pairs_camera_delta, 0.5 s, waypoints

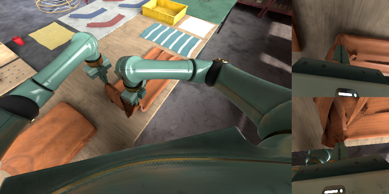R -46 19 519, 0 49 87, 49 -76 43, 4. L -216 -88 583, 0 50 87, 66 -65 37, 2. Base. Camera 1390, 0 -49 -87

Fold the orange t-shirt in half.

R: position x=+2 y=-4 z=+0 rotation rx=-0.1 ry=+0.4 rz=+0.0 grip=+3 | L: position x=+2 y=-4 z=+0 rotation rx=+0.3 ry=-0.2 rz=-0.3 grip=-2 | base forward=+0 left=+0 turn_left=+0.0
